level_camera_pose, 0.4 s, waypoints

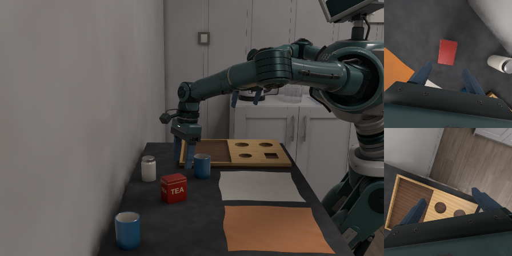R 227 362 1799, -17 95 25, 85 1 53, 110. L -30 424 1225, -12 99 -6, -46 0 89, 72. Base. Camera 543, 0 25 97, 100 0 0
R557591700483595525585501553110 L492606556488599494454500589072 B500500500

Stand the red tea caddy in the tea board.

L488612553487599493449499586072
